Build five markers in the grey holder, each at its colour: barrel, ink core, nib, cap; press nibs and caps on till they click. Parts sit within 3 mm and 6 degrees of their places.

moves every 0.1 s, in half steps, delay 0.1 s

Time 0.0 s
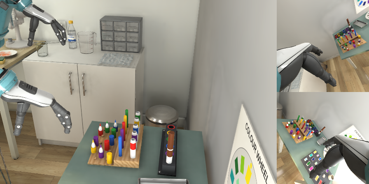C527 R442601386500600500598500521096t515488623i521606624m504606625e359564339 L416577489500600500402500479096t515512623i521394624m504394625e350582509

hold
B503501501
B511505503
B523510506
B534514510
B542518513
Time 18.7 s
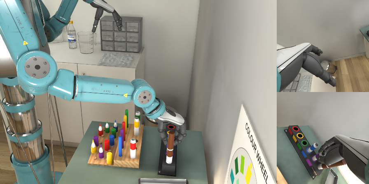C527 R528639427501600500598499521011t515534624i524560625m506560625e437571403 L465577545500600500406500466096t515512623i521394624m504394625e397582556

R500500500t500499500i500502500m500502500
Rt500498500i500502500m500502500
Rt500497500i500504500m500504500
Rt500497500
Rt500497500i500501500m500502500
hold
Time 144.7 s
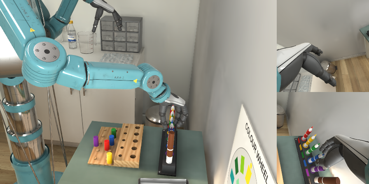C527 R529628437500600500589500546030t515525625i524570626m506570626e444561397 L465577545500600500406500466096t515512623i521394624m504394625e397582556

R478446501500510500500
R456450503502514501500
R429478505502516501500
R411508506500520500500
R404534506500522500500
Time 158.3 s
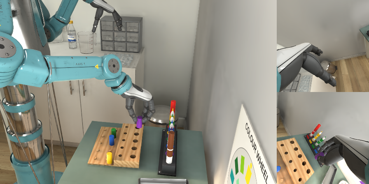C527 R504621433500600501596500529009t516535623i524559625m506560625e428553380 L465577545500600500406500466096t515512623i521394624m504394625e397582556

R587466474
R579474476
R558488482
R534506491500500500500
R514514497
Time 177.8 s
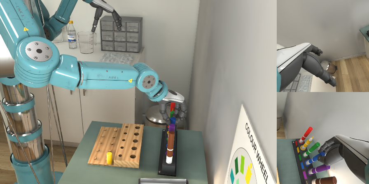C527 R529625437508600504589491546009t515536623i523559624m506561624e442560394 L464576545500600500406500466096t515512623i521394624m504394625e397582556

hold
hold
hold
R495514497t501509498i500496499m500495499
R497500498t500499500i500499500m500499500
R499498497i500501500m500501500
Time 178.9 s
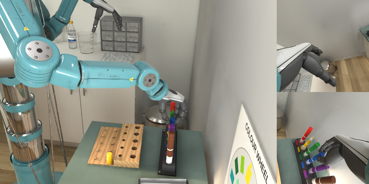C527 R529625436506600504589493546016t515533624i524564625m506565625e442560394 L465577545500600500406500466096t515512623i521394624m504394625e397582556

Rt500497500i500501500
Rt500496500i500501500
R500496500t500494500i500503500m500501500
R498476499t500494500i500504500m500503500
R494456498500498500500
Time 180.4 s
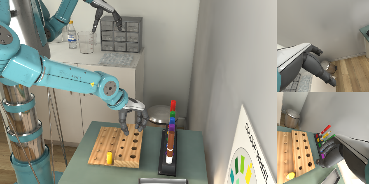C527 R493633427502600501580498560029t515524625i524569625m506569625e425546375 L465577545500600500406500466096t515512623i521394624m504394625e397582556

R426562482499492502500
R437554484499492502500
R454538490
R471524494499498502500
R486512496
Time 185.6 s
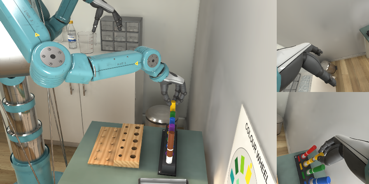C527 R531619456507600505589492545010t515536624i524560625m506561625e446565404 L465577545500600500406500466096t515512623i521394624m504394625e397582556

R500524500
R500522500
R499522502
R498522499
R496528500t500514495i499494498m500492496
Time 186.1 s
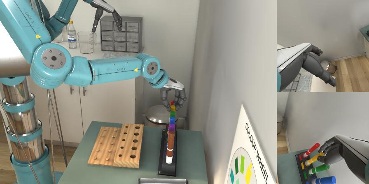C527 R531624457507600505589491545009t515536623i524560625m506561625e445567406 L465576545500600500406500466096t515512623i521394624m504394625e397582556

R494532498t500516495i499493498m500491496
R493532496t502518493i498492497m500490496
Ri498492498
hold
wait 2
R495514497t501509497i499496498m500495498
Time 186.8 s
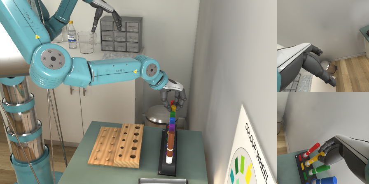C527 R532625457509599506588489545008t515538623i524560625m506562625e445568406 L464577545500600500406500466096t515512623i521394624m504394625e397582556

R497500498t500500501i500500499m500499500
R499498497t500499500i500501500m500501500
Rt500499500i500501500m500501500
R500500500t500499499i500502500m500502500
Rt500498500i500503500m500503500
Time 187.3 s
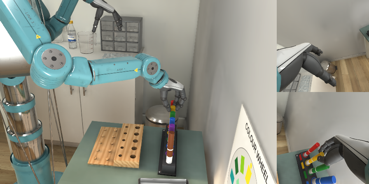C527 R531624456507600505589492545012t515535623i524562625m506564625e445567406 L465577545500600500406500466096t515512623i521394624m504394625e397582556

Rt500498500
hold
Rt500497500m500499500
R500494500t500493501i500503500m500502500
R500476500t500487501i500509500m500508500
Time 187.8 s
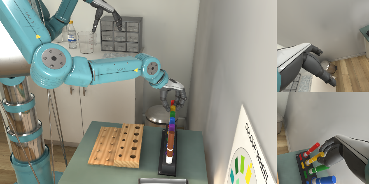C527 R531624456507600505589492546018t515532623i524565625m506566625e445567406 L465577545500600500406500466096t515512623i521394624m504394625e397582556

R493456500t500483501i500514500m500514500
R469446504t500481500i500517500m500517500
R439448507t500482500i500516500m500516500
R415458511
R404470513
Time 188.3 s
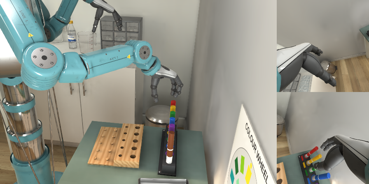C527 R520611458507600505589491545066t515507624i524587625m506587625e440565397 L465577545500600500406500466096t515512623i521394624m504394625e397582556

R406478514
R414480512
R434486508
R456490506
R479496503
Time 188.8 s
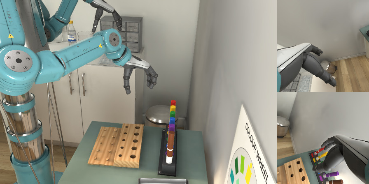C527 R500606460507600505589491545070t515504624i524588625m506589625e430564390 L465577545500600500406500466096t515512623i521394624m504394625e397582556

R494500501
hold
hold
hold
hold
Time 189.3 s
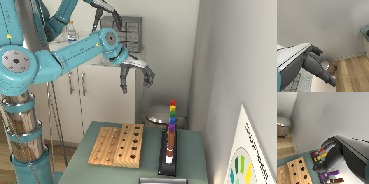C527 R499606461507600505589492545070t515504624i524588625m506589625e429564389 L465577545500600500406500466096t515512623i521394624m504394625e397582556

hold
hold
hold
hold
hold
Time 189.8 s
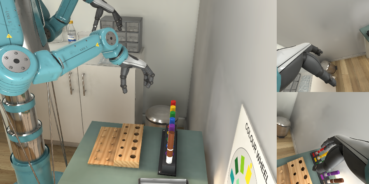C527 R499606461507600505589492545070t515504624i524588625m506589625e429564389 L465577545500600500406500466096t515512623i521394624m504394625e397582556

done
